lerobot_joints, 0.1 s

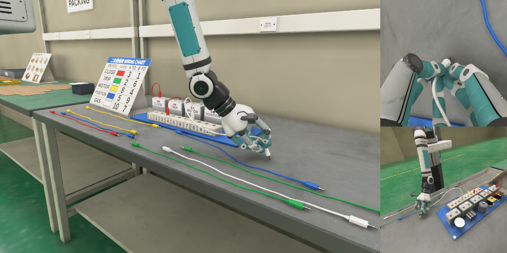R joints 35 73 88 -147 27 19, 589 -444 41, 40 -58 -71, 13 80 -59, 6, tips 0 -10 142, 8 5 146, -4 10 145, -12 1 143, -12 -12 148. Torso joints 852. Camera -80 -672 302, 77 57 -29, 59 -80 2
{"j1.pos": 34.8, "j2.pos": 72.6, "j3.pos": 87.7, "j4.pos": -146.7, "j5.pos": 27.3, "j6.pos": 18.8, "grip.pos": 4, "thumb_x.pos": 0.0, "thumb_y.pos": -10.2, "thumb_z.pos": 141.6, "index_x.pos": 8.2, "index_y.pos": 4.9, "index_z.pos": 145.7, "middle_x.pos": -3.7, "middle_y.pos": 10.5, "middle_z.pos": 145.4, "ring_x.pos": -11.8, "ring_y.pos": 0.9, "ring_z.pos": 142.7, "little_x.pos": -12.0, "little_y.pos": -12.2, "little_z.pos": 148.0, "t1.pos": 851.6}

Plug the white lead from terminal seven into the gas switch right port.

{"j1.pos": 34.9, "j2.pos": 72.2, "j3.pos": 85.0, "j4.pos": -135.4, "j5.pos": 19.4, "j6.pos": 7.5, "grip.pos": 25, "thumb_x.pos": 0.0, "thumb_y.pos": -30.7, "thumb_z.pos": 147.7, "index_x.pos": 26.2, "index_y.pos": -7.0, "index_z.pos": 147.1, "middle_x.pos": 14.3, "middle_y.pos": 22.3, "middle_z.pos": 146.9, "ring_x.pos": -18.1, "ring_y.pos": 23.8, "ring_z.pos": 146.8, "little_x.pos": -25.3, "little_y.pos": -9.4, "little_z.pos": 146.3, "t1.pos": 851.3}
